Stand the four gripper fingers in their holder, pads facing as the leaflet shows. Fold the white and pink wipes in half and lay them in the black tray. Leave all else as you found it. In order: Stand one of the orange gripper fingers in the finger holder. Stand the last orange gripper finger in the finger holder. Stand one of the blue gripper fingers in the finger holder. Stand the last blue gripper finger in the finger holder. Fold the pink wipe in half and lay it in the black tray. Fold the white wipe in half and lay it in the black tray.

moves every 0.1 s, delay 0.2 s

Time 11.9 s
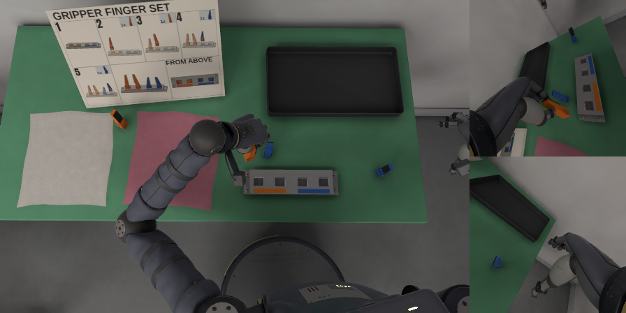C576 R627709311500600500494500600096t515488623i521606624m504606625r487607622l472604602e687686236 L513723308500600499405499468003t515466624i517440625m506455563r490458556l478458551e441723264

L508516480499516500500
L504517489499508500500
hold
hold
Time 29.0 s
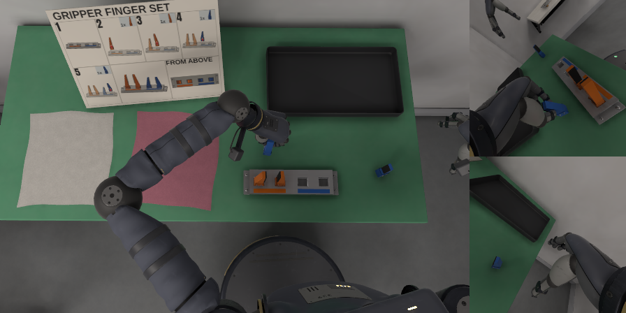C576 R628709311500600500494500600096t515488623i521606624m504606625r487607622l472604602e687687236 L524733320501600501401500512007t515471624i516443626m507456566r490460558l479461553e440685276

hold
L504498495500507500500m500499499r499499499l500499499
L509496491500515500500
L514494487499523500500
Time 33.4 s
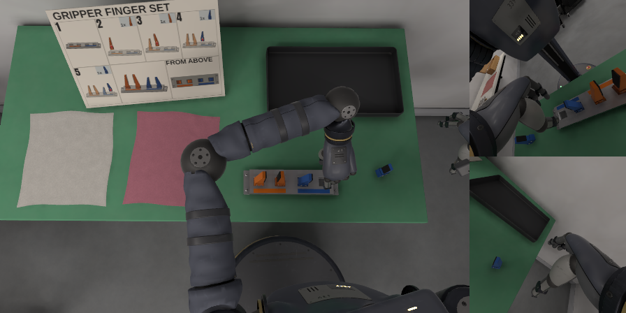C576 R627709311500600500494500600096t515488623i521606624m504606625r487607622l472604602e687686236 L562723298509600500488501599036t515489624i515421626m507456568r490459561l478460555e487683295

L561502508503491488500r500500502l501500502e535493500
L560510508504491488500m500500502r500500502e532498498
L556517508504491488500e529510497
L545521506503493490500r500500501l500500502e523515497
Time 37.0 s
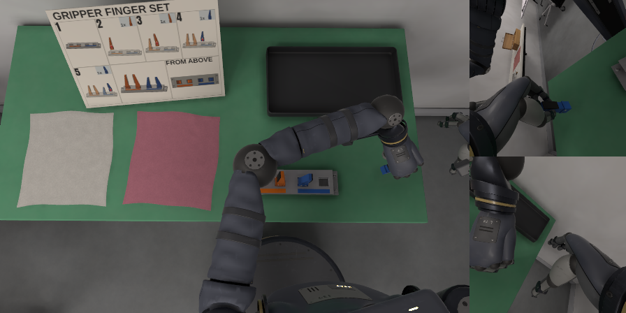C576 R628709311500600500494500600096t515488623i521606624m504606625r487607622l472604602e687686236 L604733304535593513467500594006t515470624i516442625m506456566r490459558l479460553e510690294

L495488496500504499500m500500497r499499498l500499498e496492501
L490475492500509499500e495485502
L485461487500514500500e494476500
L481453485500517500500e497468500
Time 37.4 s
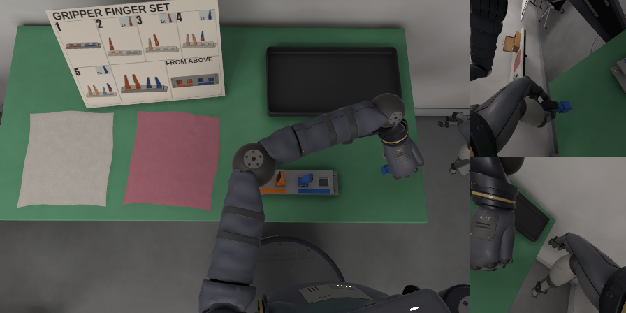C576 R627710311500600500494500600096t515488623i521606624m504606625r487607622l472604602e687685236 L602726302537592509476500597006t515470624i516442625m506456563r490458556l478459551e509686294

L483456486499515500500e498471499
L487467489499511500500e500481499
L493483494500506500500
hold
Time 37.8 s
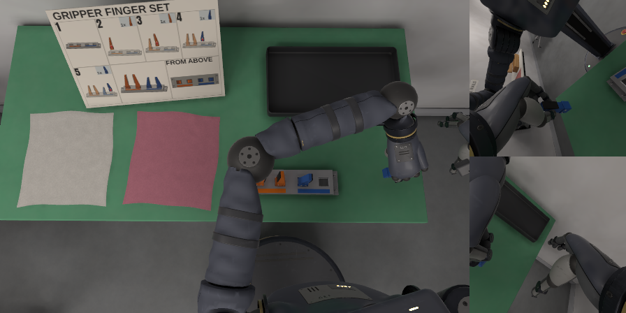C576 R627709311500600500494500600096t515488623i521606624m504606625r487607622l472604602e687686236 L596710296538592502494500600006t515470624i516442625m506456563r490458556l478459551e507675294

hold
hold
B500500501
B500500510
B500500528
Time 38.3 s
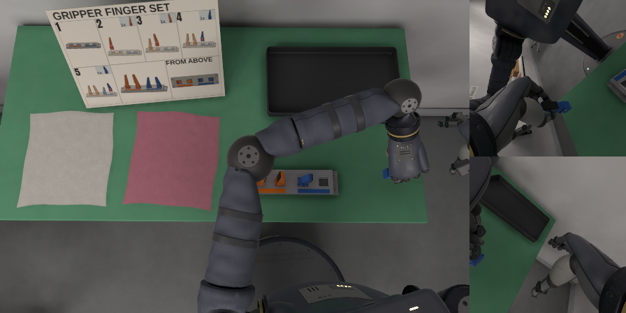C576 R628709311500600500494500600096t515488623i521606624m504606625r487607622l472604602e687686236 L595709296538592502496500600006t515470624i516442625m506456563r490458556l478459551e507674294

R498500501 B500500546
L497499501 B500500557
L497499501 B500500559
Lt502489497m500499500r500499500l500499500 B500500554
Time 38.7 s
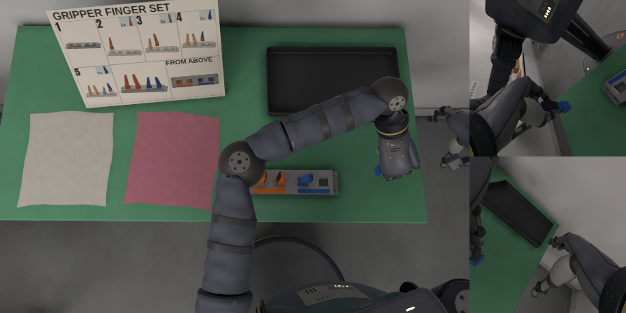C576 R616709318500600500485500599096t515488623i521606624m504606625r487607622l472604602e682686252 L586709300538592505486500599006t515470624i516442625m506456563r490458556l478459551e496674288

B500500542
B500500525
hold
R502500499 L502500499
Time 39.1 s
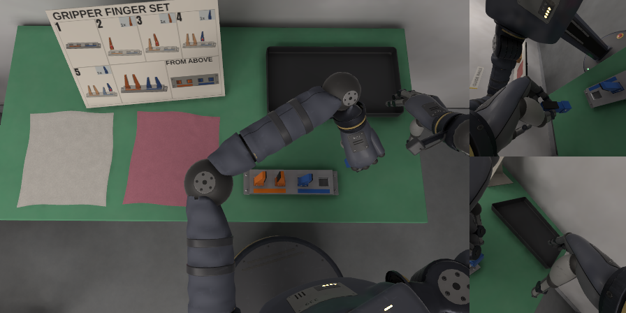C576 R598709326500600500470500595096t515488623i521606624m504606625r487607622l472604602e674686269 L570708304537592511472500596007t516470624i516442625m506455563r490457556l478458551e485675280

hold
hold
hold
hold
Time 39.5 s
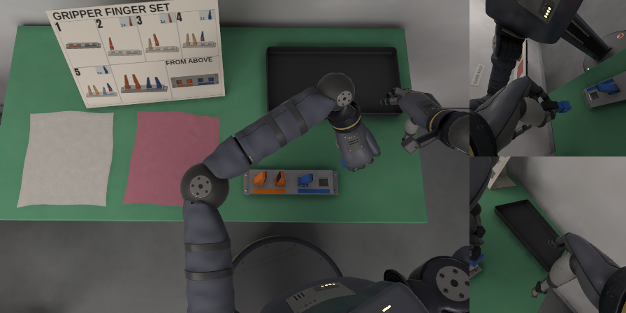C576 R598709326500600500470500595096t515488623i521606624m504606625r487607622l472604602e674686268 L570709304537592511471500596007t516470624i516442625m506455563r490457556l478458551e485675280

hold
hold
L494513496500504500500
L488527491500509500500
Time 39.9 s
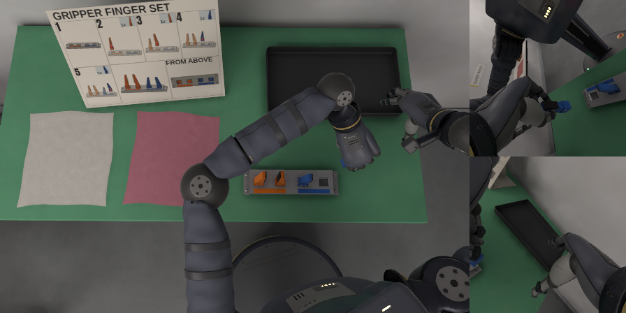C576 R598709326500600500470500595096t515488623i521606624m504606625r487607622l472604602e674686268 L570709304537592511471500596007t516470624i516442625m506455563r490457556l478458551e485675280

L481541487500514500500e485523499
L478549485500516499500e484526499
L485546488500512499500e490525499
L492536494500506500500
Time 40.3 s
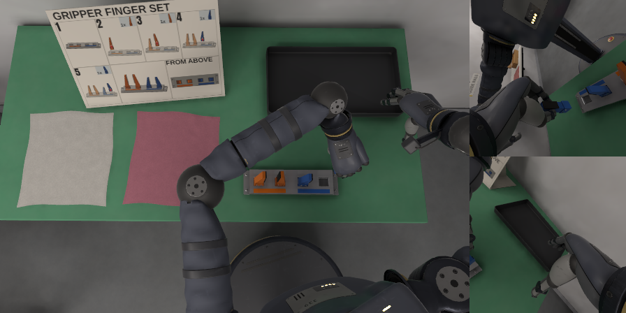C576 R597710326500600500470500595096t515488623i521606624m504606625r487607622l472604602e674686269 L564722299538592506486500599007t516470624i516442625m506455563r490457556l478458551e480684280

L497520498
hold
L500500500
hold
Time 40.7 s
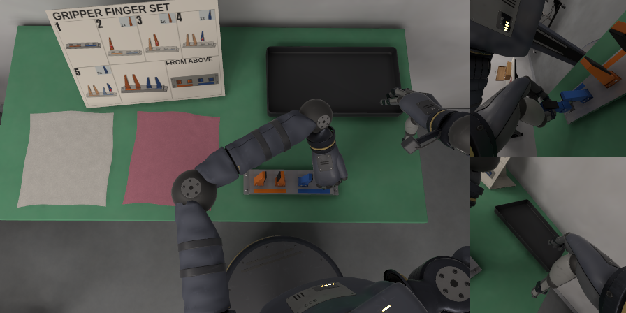C576 R597709326500600500470500595096t515488623i521606624m504606625r487607622l472604602e674686268 L561735297539592502495500600007t516470624i516442625m506455563r490457556l478458551e478690280

hold
L501501500501501500500
L502503500
L501504500501501499500
L500505500
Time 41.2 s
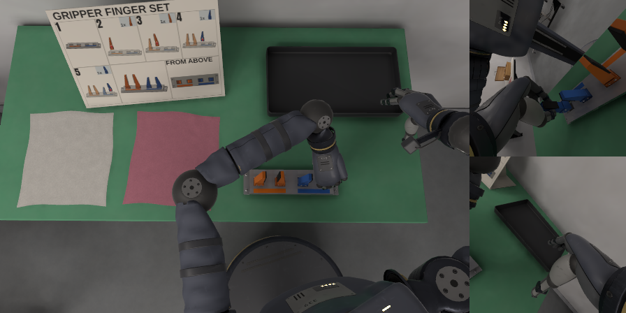C576 R597709326500600500470500595096t515488623i521606624m504606625r487607622l472604602e674686268 L561736297539592503495499600007t516470624i516442625m506455563r490457556l478458551e479690280

L500506500
L500506500
L500506500
L500506499
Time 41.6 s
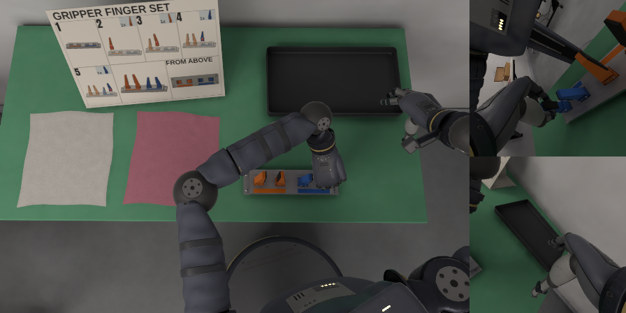C576 R597709326500600500470500595096t515488623i521606624m504606625r487607622l472604602e674686268 L561738297540592503496499600007t516470624i516442625m506455563r490457556l478458551e479692280

L499507500
L499507500
L500504500
L500501500
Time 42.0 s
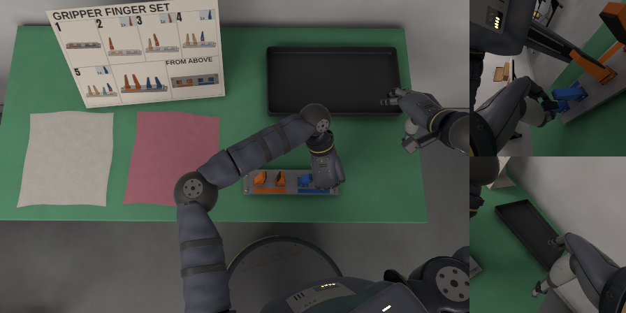C576 R597709326500600500470500595096t515488623i521606624m504606625r487607622l472604602e674686268 L561741297540592503496499600007t516470624i516442625m506455563r490457556l478458551e479693280

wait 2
Rm500499500
Ri498500500m500485500r500492501l500499501
Ri496500500m500453485r500462496l502480507
Ri495500500m501446465r502438471l505448498
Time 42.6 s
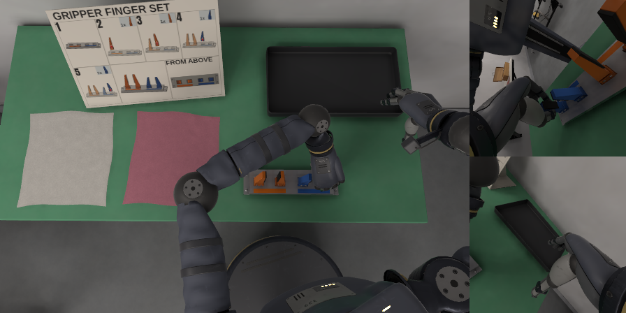C576 R597709326500600500470500595096t515488623i521606624m504602625r488604622l472604602e674686268 L561741297540592503496499600007t515470624i516442625m506455563r490457556l478458551e479693280

Rm502461454r502449450l507439471
Ri498500500m502484466r503477453l505462452
Rm501496484l502489465
Rl500501484
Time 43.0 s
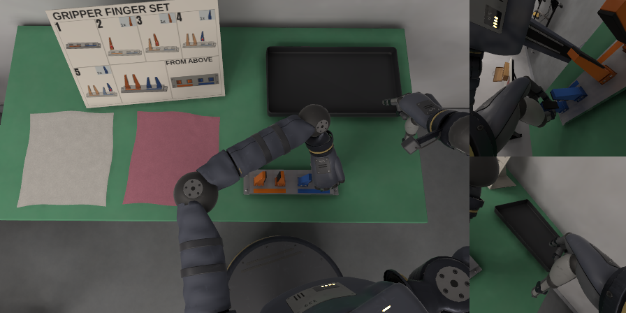C576 R597709326500600500470500595072t515488623i516605624m506544577r490540571l479538568e674686268 L561741297540592503496499600007t515470624i516442625m506455563r490457556l478458551e479693280

Rr500500498
Rt500508501i500492501r500500499l500500497 Lt501494499i501505499
Rt500512502i500489502 Lt501500500i500501500
Rt500513501 L500500500t500502500i500499500
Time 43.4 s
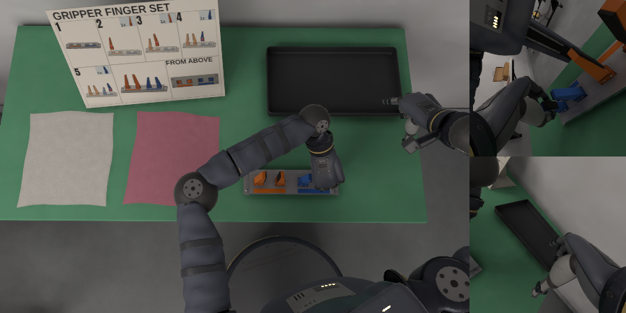C576 R597709326500600500470500595068t515490624i515603625m506544575r490540567l479539560e674686268 L561741297540592503496499600007t515470624i516441626m506455563r490457556l478458551e479693280

Rt500505500i500494500 L500499500t500503500i500498500
R494501499t500503500 L500491500500499500500t500504500i499496500e498492500
R484502498500501500500t500499500i500499500 L499478500500497500500t500507500i499490500m500500502r500501502l500501501e495485500
R472503497500502500500t500510500i500493501m500500499r500500499 L490468501500491501500t500514500i499483500m500502506r500503503l501502505e484482498
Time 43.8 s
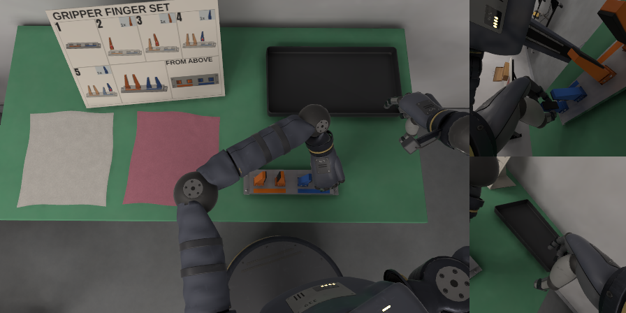C576 R597710326500600500470500595052t515501625i515592625m506544575r490540566l478539560e674686269 L561740297540592503495499600012t515473624i516438626m506455563r490457556l478458551e479692280

R462504496500503500500t500502500i500498500 L475464503499482503500t500520500i500478500m500501504r500502506l501501503e465480493
R456505495500504500500t500507500i500491500 L461470504499475503500t500518500i500481500m500501507r500501504l501502503e453481487
R454505495500504500500t500497499i500502499 L453480505498472503500t500510500m500500506l501502503e446484480
R454505495500504499500t500497500m500500501 L450487506498471503500i500495499m500500505r500500502
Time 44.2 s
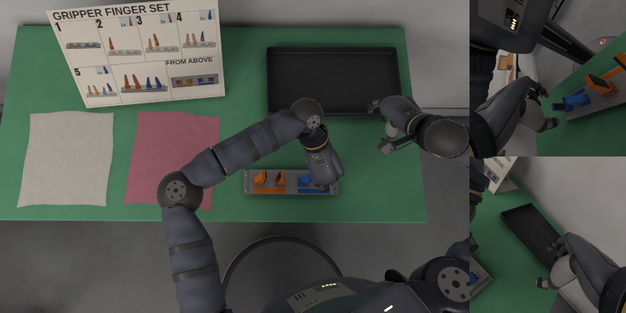C576 R582711324500600500474500597044t515506625i515587626m506544574r490540566l478539559e663690285 L552726298535593512471498596043t515493625i515415626m506456569r490460561l478460555e465684276

R456505495500504499500 L451490507498471503500r500500502
R456505495500503500500e456497532 L451492507497471503500m500500501r500500502l500500501e453491469
R455506494500503500500e460483526 L450496506497470503500r500500502l500500501e457490466
R455505494500504500500e459475523 L450497506497470503500r500500502e461493465
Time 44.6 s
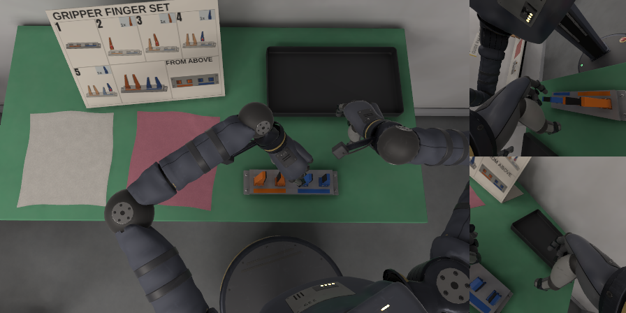C576 R562714322500600500479501598048t515503625i515590625m506544575r490540566l478539559e643693302 L529721302523595522433499574049t515497625i515410625m506456574r490460564l479462558e443679264

R456505494500504500500e457477520 L450499507496471502500l500499501e466494465
R456505495500503500500e456477516 L449499508496471502500
R456505495500503501500e455476512 L450500508496471502500
R456505495501504501500e454481510 L450500508496470501500
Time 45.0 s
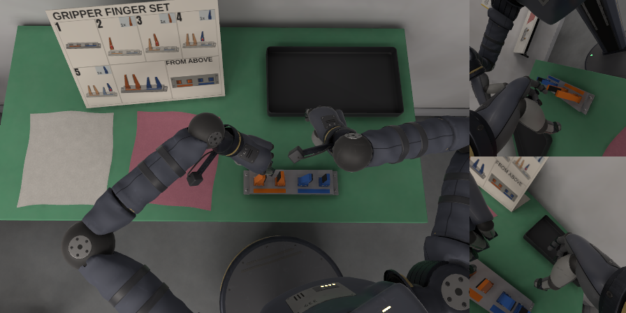C576 R543716320501600499485501599049t515503625i515590625m506544575r490540566l478539559e624683311 L507721305509597524407499538049t515497625i515410625m506457574r490460566l478461559e428676249

R456505495500504500500e452483507 L449499508496470501500
R456506495500503500500e452484503 L449500508496471500500
R456505495500503500500e454491501 L449500509496471500500
R456505495500504501500e453499499 L449500509496471500500
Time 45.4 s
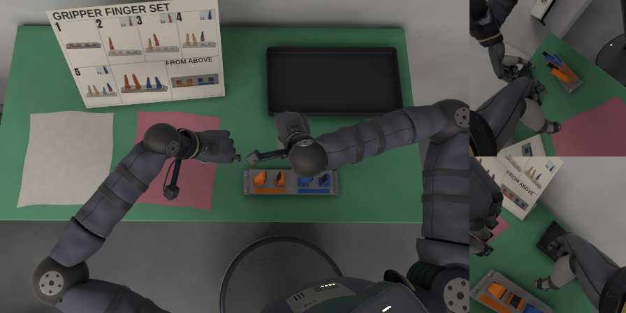C576 R523719318501600500490500600049t515503625i515590625m506544575r490540566l478539559e604674314 L484721308499598519400500493049t515497625i515410625m506457574r490460566l478461559e419675234

R456505495500504501500e453501496 L450500508497471499500
R456505494501503500500e453502493 L449501508497470498500
R456505494501503500500e454502490 L449502509497470498500
R456507495500504501500e456504488 L449503509497471498500
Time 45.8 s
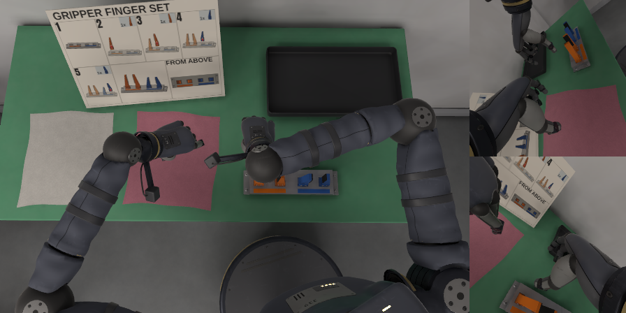C576 R504721316501600500496500600049t515503625i515590625m506544575r490540566l478539559e583674313 L462721312494599511413500451049t515497625i515410625m506457574r490460566l478461559e414675223

R457510496500504501500e456505485 L449505508497471498500
R462517496500503500500 L453510507497471498500
R469527496500503500500 L458517507498470497500
R479535497500504501500 L468528506499470497500
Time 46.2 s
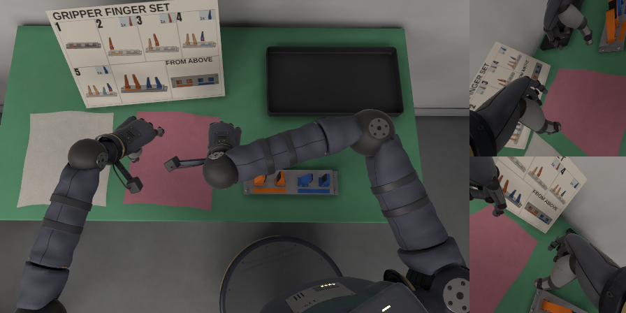C576 R485726314501600500501500600049t515503625i515590625m506544575r490540566l478539559e564677306 L440724315495600503443500418049t515497625i515410625m506457574r490460566l478461559e413675217

R490541499501504501500 L480543504499471497500
R498540500 L491547502499475497500e499508499
R500532500500502501500e499525499 L498542500500481498500e500505503
R501520500e499520499 L501527500500488499500
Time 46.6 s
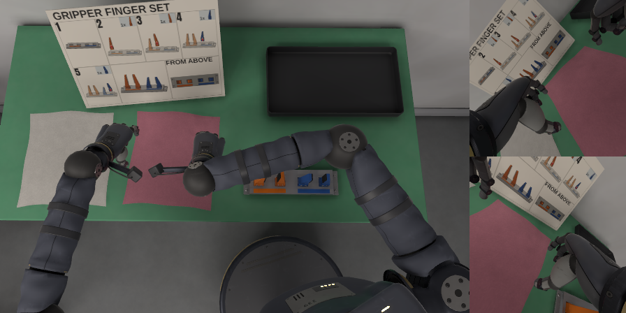C576 R479742313501600500506500600049t515503625i515590625m506544575r490540566l478539559e557686303 L429740317499600500482500402049t515497625i515410625m506457574r490460566l478461559e412679216

R501509500e499512499 L501512500
hold
hold
hold
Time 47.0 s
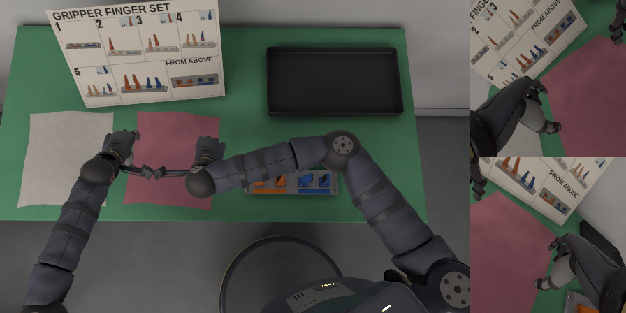C576 R479748313500600500508500600049t515503625i515590625m506544575r490540566l478539559e557692303 L429747317500600500493500400049t515497625i515410625m506457574r490460566l478461559e412679217

R500505499 L501505499
R500510499 L501511499
R500514499e498513498 L500515499
R500514499e501518498 L500515499
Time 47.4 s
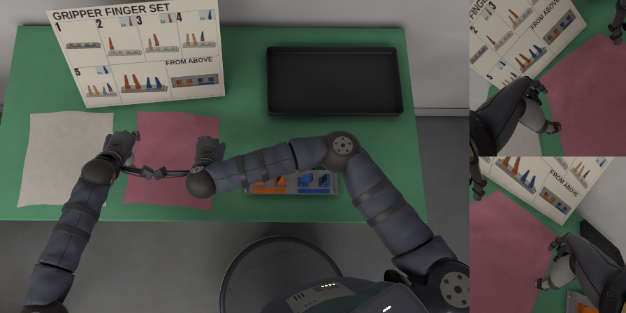C576 R479750313500600500508500600049t515503625i515590625m506544575r490540566l478539559e557694303 L430750316500600500492500400049t515497625i515410625m506457574r490460566l478461559e412680217

R500512499e500514498 L500512499
R501508500e500507499 L500508500
R501506500 L501506499
R500504500 L501504499
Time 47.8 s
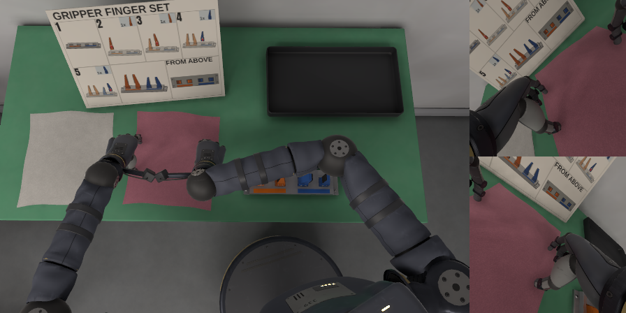C576 R479755312500600500508500600049t515503625i515590625m506544575r490540566l478539559e557699302 L429755316500600500492500400049t515497625i515410625m506457574r490460566l478461559e412682218

hold
L500502500
Rt500500499
hold
hold
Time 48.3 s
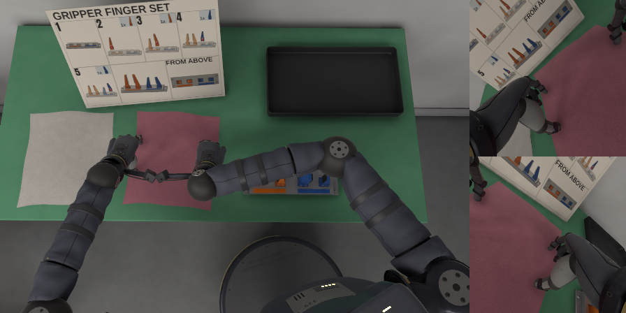C576 R479756312500600500508500600049t515503624i515590625m506544575r490540566l478539559e557700302 L430756316500600500492500400049t514497625i515410625m506457574r490460566l478461559e412682218

Rt500501500
Li500501501
Ri500501501 L500501500
Lt501500499
Lt501500500
R500501501500500499500i500501500 Lt500496500i500505500m500500499
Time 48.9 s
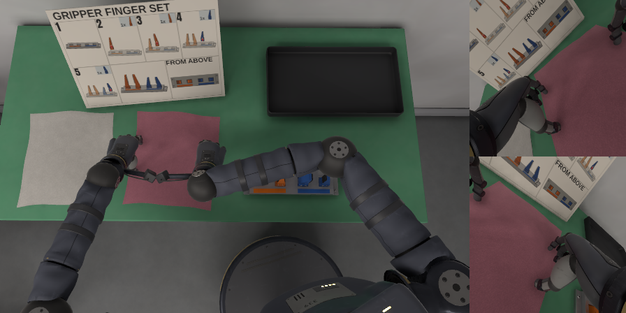C576 R479756312500600500508500600049t515503624i515590626m506544575r490540566l478539559e557700302 L430756316500600500492500400048t515496625i515410626m506457574r490460566l478461559e412682218

Lt500490501i500510500m500500497r500500497l501499497
Lt501489500i501511500
Lt501493500i501508500m500500497r500500497
Rt500506501i500499500 Lt500493499i500506499m500500497r500500497l500500498
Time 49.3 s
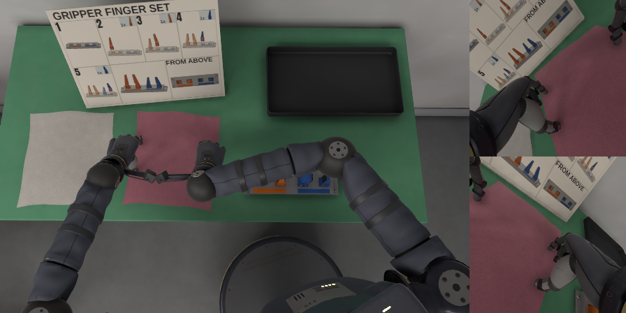C576 R479756312500600500508500600048t515503624i515590626m506544575r490540566l478539559e556700302 L430756316500600500492500400042t515492625i515414626m506456572r490460564l479460557e412682218

Rt500507500i500498499 Lt500488499i501512499m500500497l500500498
Rt500506500i500497499 Lt500486498i501515498m500500497r500500497l500499498
Ri500496500 Lt500486498i501515498m500500497r500499497l501499498
Rt500506500i500494500 Lt501488498i501513498m500500497l500499498
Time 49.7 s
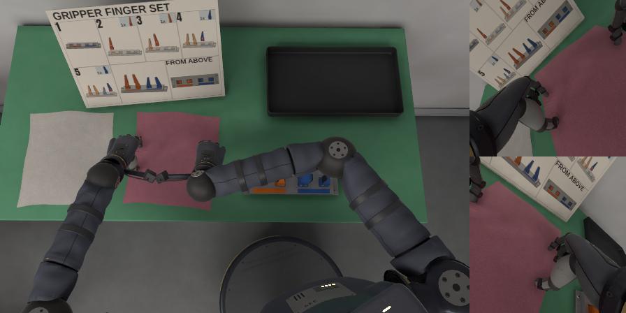C576 R479756312500600500508500600045t515506624i515588625m506544575r490540566l478539559e556700302 L430756316500600500492500400027t515481624i515423625m506456568r490460561l479460555e412682218

Ri500494500 Lt501491499i501510499m500500497r500499498l500499498
Lt500493499i500508499m500499498r500499498
Rt500505500i500494500 Lt500494499i501507499m500499498l500500499
Ri500494500 Lt500494499i501507498r500499499l500500499
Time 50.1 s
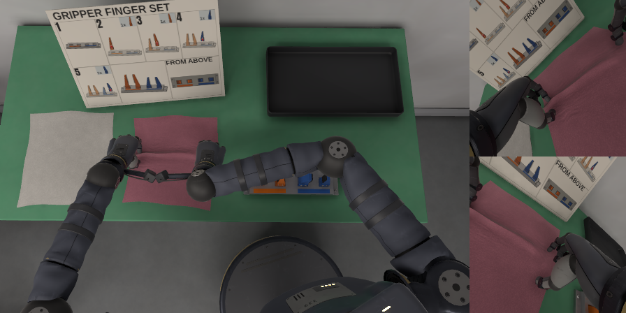C576 R479756313500600500508500600040t515508624i515583625m506544575r490540566l478539559e557700302 L430756316500600500492500400005t516467622i516438623m506456564r490459558l478458552e412682218

Rt500505500 Lt500495499i500506498r499499499
Ri500495500 Lt499504503i498495503m500501511r500501510l501503508
Rt500505500i500495500 Lt499504503
Rt501500500i500495500 Lt499502502i499497502
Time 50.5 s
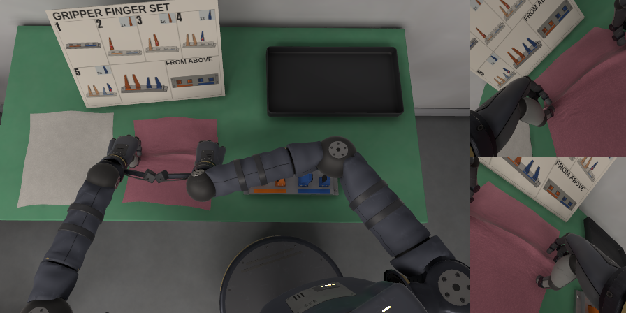C576 R479756313500600500508500600037t515510624i515580625m506544575r490540566l478539559e557699302 L430756316500600500492500400000t516462621i517444622m506456563r490458557l478459551e412682218

Ri500495500 Lt500498501i500501501
R500500500i500495500 L500500500t500497501
Ri500495500 Lt499496501i500502501
Ri500495500 L500501500t500495500i501504500
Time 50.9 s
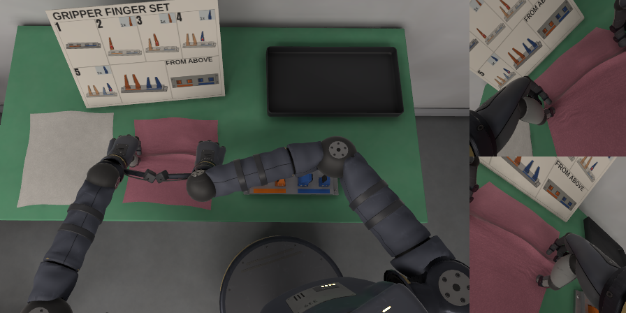C576 R479756313500600500508500600035t515510624i515576625m506544575r490540566l478539559e557699302 L430756316500600500492500400000t515464624i516442625m506456574r490460566l479461559e412682218

Ri500494500 Lt500493499i501505500
Ri500494500 Lt500492499i501506499
Ri500494499 Lt500494499
Ri500493499 Lt500492497i501508497r500500499
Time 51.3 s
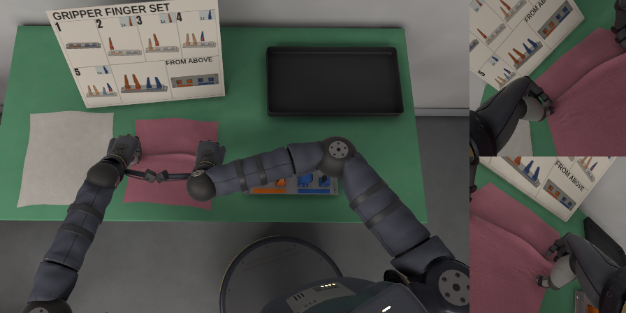C576 R479756313500600500508500600032t515511624i515571626m506544575r490540566l478539559e557699302 L430755316500600500492500400000t515461625i516444626m506456574r490460566l479461559e412682218

Ri500494500 Lt501487495i502514495m500500497r500500497l500499498
Lt501483493i503518493l501500497
Ri501495500 Lm500500497r500500497l501500497
R500501500i501493500 Lm500500497r500500497l501500497
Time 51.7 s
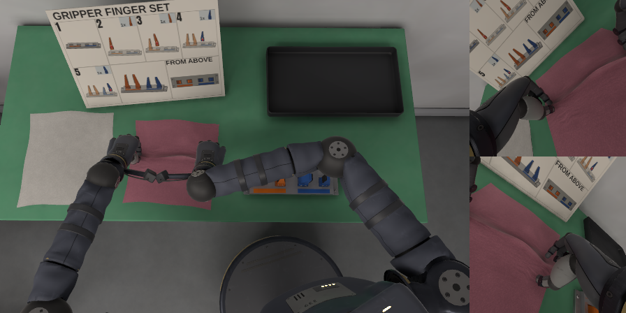C576 R479756313500600500508500600029t515511624i515566626m506544575r490540566l478539559e557699302 L430755316500600500492500400000t515459625i516444626m506456572r490459564l479461558e412682218

Lm500500497r500500497
Ri501492499 Lm500500497r500500497l500500498
Ri501490499 Lm500500497r500500497l500500498
Lm500500497l500499498
